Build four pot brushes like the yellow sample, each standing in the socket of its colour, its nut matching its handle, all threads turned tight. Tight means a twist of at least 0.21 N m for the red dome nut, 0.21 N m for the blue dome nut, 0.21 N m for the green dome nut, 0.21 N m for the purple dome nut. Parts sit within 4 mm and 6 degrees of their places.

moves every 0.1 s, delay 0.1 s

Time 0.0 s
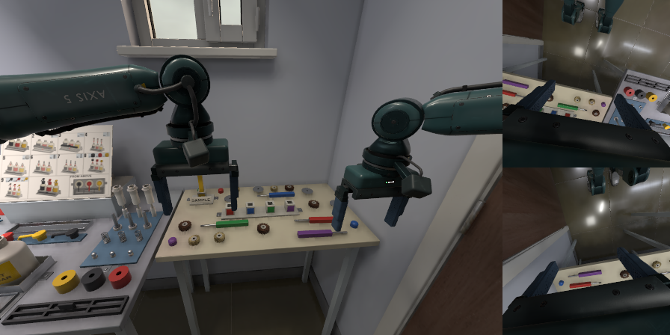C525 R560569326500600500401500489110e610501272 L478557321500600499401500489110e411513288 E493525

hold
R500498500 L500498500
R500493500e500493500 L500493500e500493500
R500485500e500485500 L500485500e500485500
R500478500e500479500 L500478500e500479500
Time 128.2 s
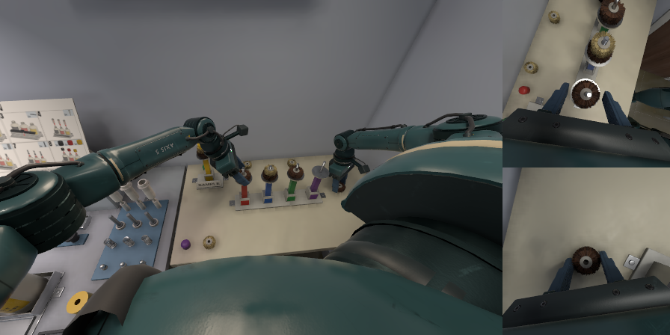C547 R591653362517597480425500434049e600555315 L496615346548587508519499402063e430552279 E469547

R499461499500498500500 L494467495500504500500
R497452498500495500500 L486473490500507500500
R492448497500491500500 L478488485500511500500
R485450496500488500500 L469504478500519500500
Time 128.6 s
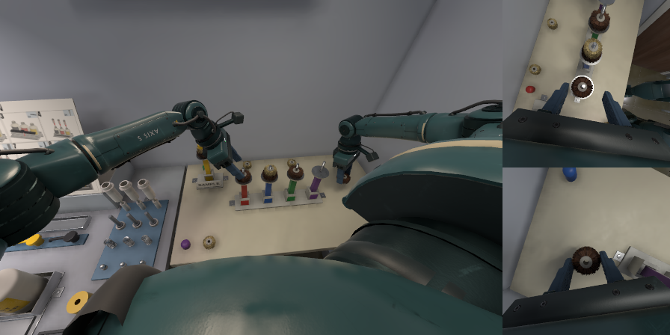C547 R590636361518597482428500430049e605547312 L491604343548587505511499401063e425546278 E469547

R478454493499486500500 L461514473500525500503e475506490
R472456491499486500500 L457518470499528500500
R470457490499486500500 L457519470499529500500
R469458490499486500500 L457519470499529500500
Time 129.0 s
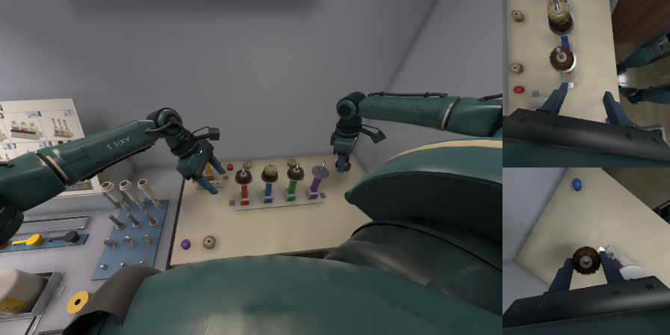C547 R580616358521597486444500417049e609540307 L475610332547587488475500403066e414548274 E469547

R470459490499486500500 L459519472500528500500
R469459490500487500500 L469524474500526500500
R470462490500488500500 L482531476500524500500
R476478492499492500500 L496538478499521501500
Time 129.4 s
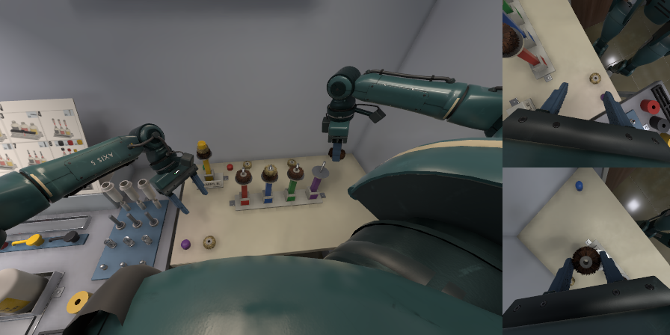C547 R566598354523597490461500408049e608539308 L460619320540587471440501420066e408553270 E469547

R484498495499496500500 L504541481500517501500
R491514497 L507535486500510500500
R495521498500499500500 L506525491
R498517500 L504516494
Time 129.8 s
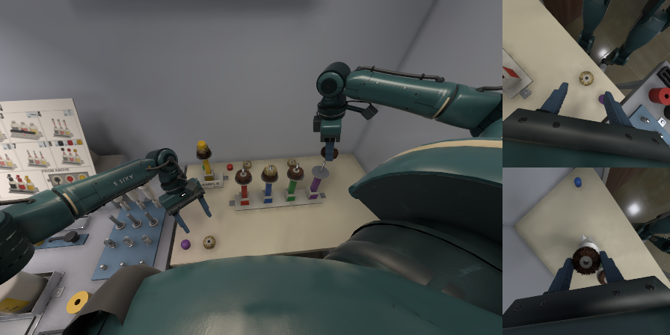C547 R560598352524597491467499406049e606541311 L461635313533587463425501434066e411561269 E469547

R500509500 L503508497
R500503500
R500501500
hold
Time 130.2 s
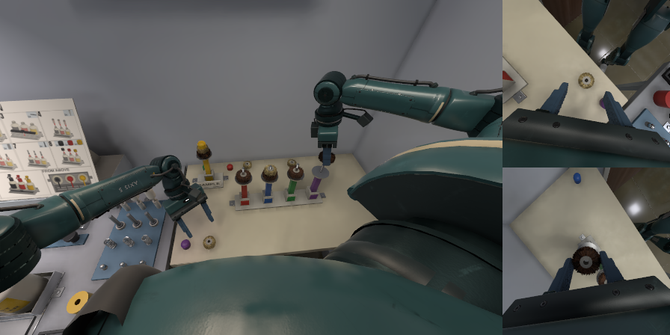C547 R560602352524597491467500405049e606542311 L462638311533587463425500434066e412563269 E469547

hold
R500502500
R500504500
R500505500
R500506500
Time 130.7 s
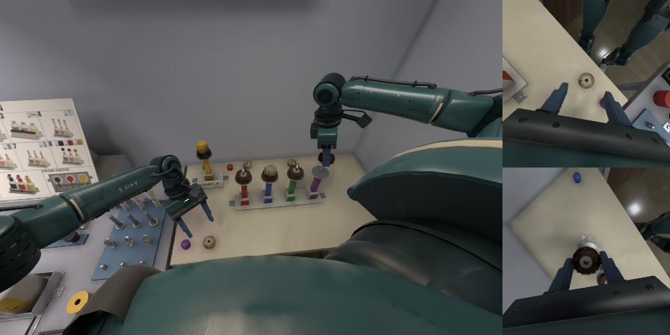C547 R560603352524597491467500405049e606542311 L462638312533587463425500434066e412563269 E469547

R500507500
R500507500
R500505500
hold
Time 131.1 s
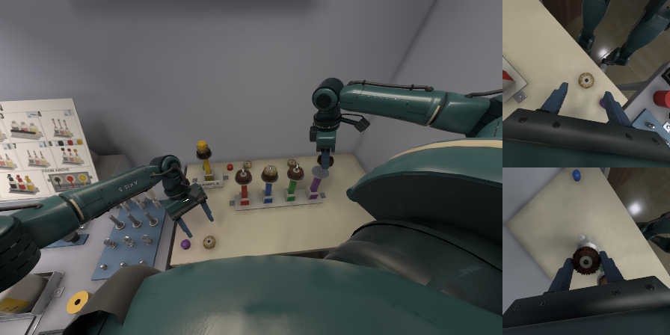C547 R560606352524597491467500405049e606543311 L462638312533587463425500434066e412563269 E469547

hold
hold
R500504500 L501505498
R500509500 L503511496
R500514500 L506519493
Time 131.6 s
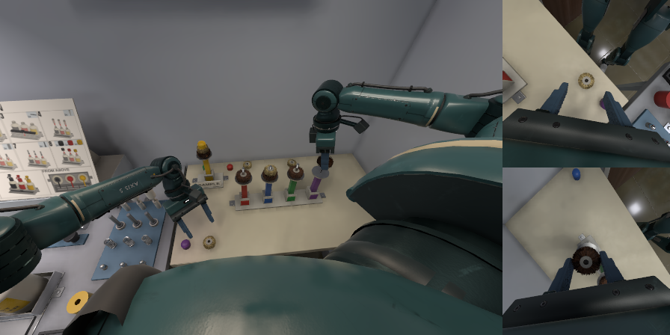C547 R560607352524597491467500405049e605543311 L462639311533587463425500434066e412563269 E469547

R499518501 L508525491
R499518500 L509527490
R500516500 L508524491
R501511500 L506518494
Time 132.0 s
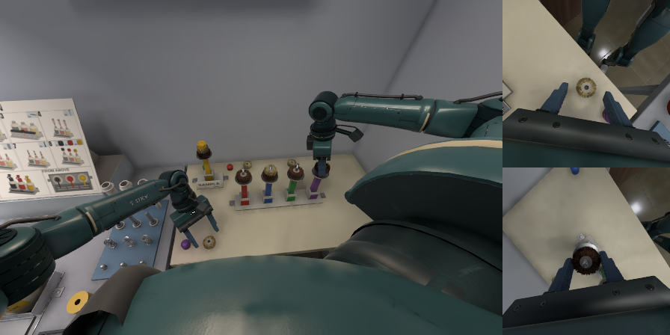C547 R560614352524597491467500405049e605545312 L466649307533587463425500434066e414569268 E469547

R500506500 L503511496
L501505498
L500502499
R500500500
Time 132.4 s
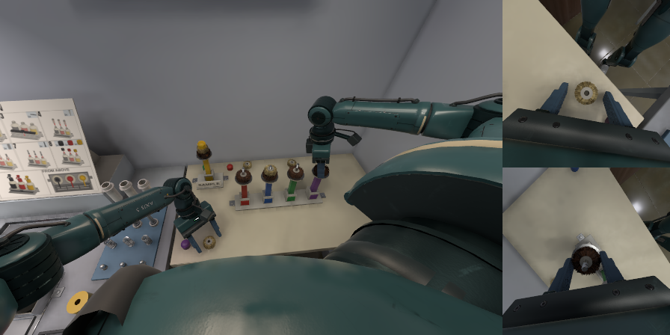C547 R560617352524597491467500405049e604545312 L467653306533587463425501434066e416572267 E469547

R500500500500500500514 L500500500500500501461
hold
hold
hold
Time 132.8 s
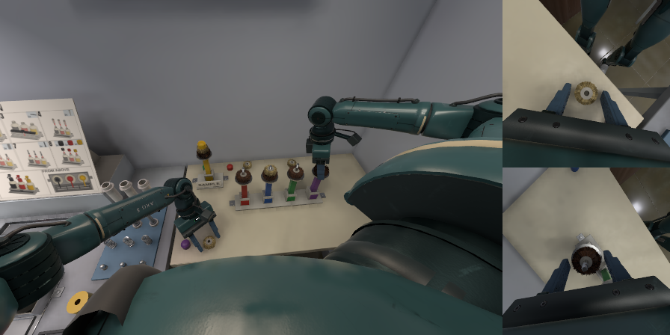C547 R560617352524597491467500406063e604545313 L467653306532587463425500434051e416572267 E469547

hold
hold
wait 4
R500495500 L500495500
R500488501 L501489501
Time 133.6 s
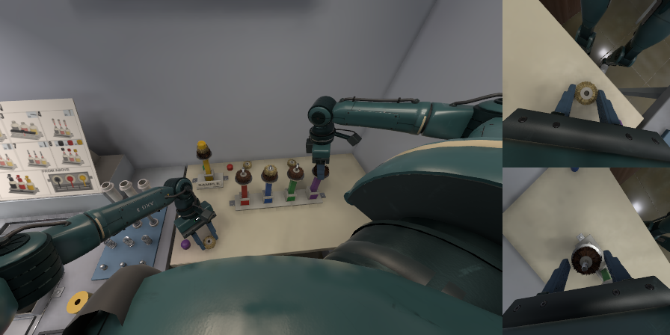C547 R560617352524597491467500405063e604545313 L467653306532587463425500434039e416572267 E469547

R500474503500500501500 L503475503500499499500
R500462506501501503500 L505463507500496499500
R499461515503502507500 L511456515500488500500
R497470525504503510503 L517455522499481500500e496476507
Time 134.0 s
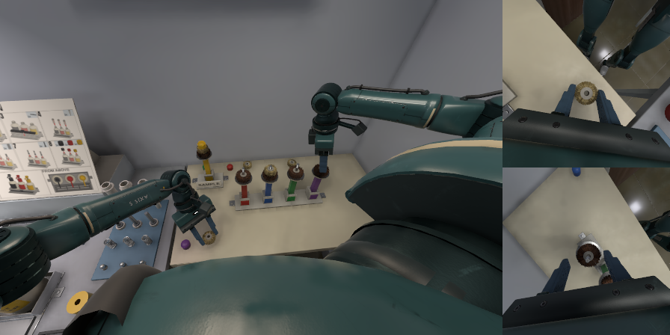C547 R560606354522597492467500406063e605543311 L468644307534587464427501432039e413567267 E469547

R496489537505504513500 L522456528499476500500
R495507544506505516500 L524459532500473500500
R496518546506505517500 L524461532500472500500
R497522547507505517500 L523459533500472499500
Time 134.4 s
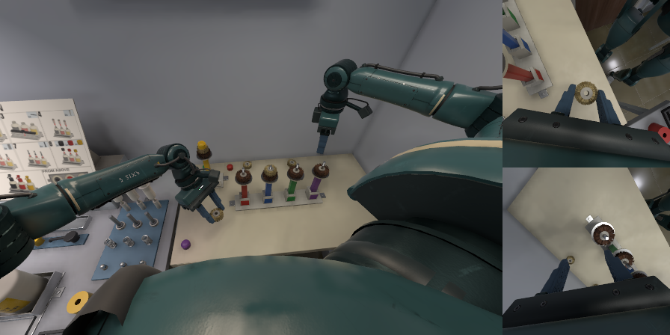C547 R558601368503600498462500408066e605542312 L476625318543587476453499412039e412558271 E469547

R498526545508505517500e493506508 L522460533501472500500
R499531541509505517500 L522459534501472500500
R502536528509505517500 L523459533500474500500
R503543515509505516500 L521461533500476500500
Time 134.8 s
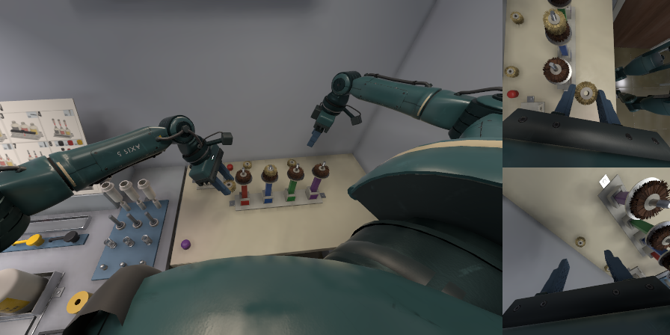C547 R558611387479597509455499411066e602545315 L486608332548587495492499400039e416548274 E469547

R499546508508505513500 L518473527501483500500
R493546506507504510500 L514487521501490500500
R489539505504503506500 L508504513
R490529505502501503500 L504514507
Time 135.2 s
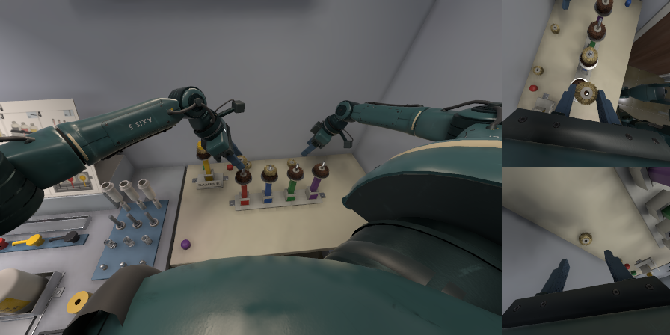C547 R556630392461590522450499414066e601551315 L494596344548588508518499402039e424541278 E469547

R493518503 L502514502
R497509501 L501508500
R499503500 L500503500500499500500
hold
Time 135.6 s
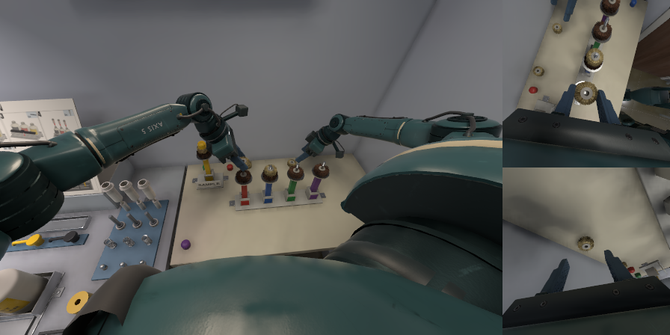C547 R554638393459588524449500414066e598556316 L496601345548588508519499402039e427544279 E469547

L499500500500500500500
R500500500
hold
hold
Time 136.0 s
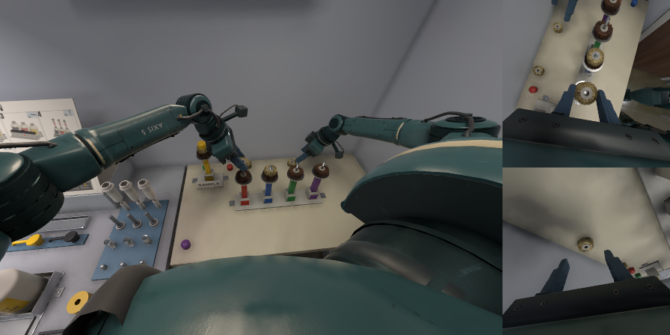C547 R554638393459588524449500414066e598556317 L495601345548588508519499402039e427544279 E469547

L501502500
L501504500
L500506500
L500506500
L500507500
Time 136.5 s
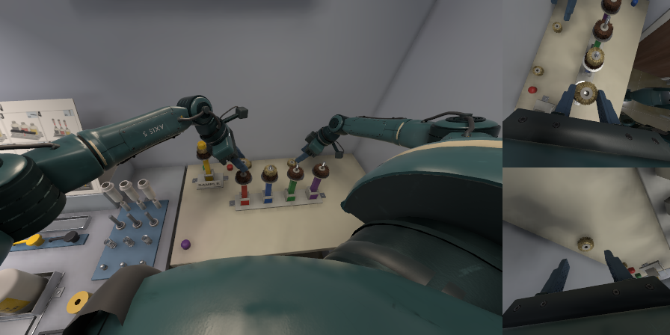C547 R554638393459588524449500414066e598556317 L495603346548588508519499402039e428545279 E469547

L500508500
hold
hold
hold
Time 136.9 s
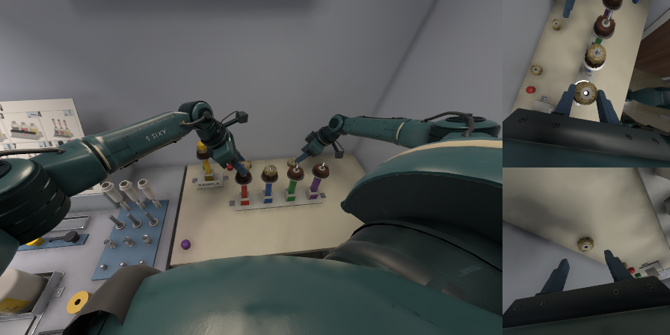C547 R554638393459588524449500414066e598556317 L495605345548588508519499402039e428547279 E469547

R498505501 L500504500
R495511503 L500508500
R492519505 L500512500
R490525506 L500513501
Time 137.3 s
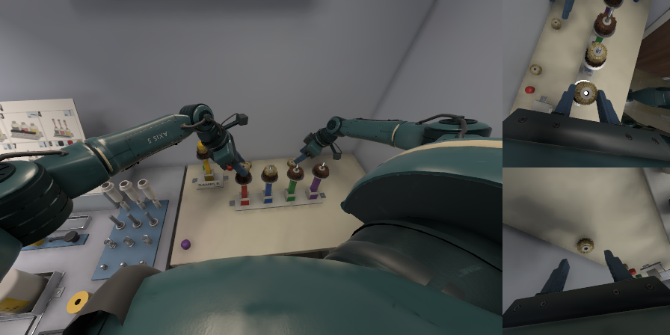C547 R552641394459588524449500414066e597558317 L496607346548587508519499402039e428547279 E469547

R489527506 L500512500
R490524506 L500508500
R493518504
R495512503
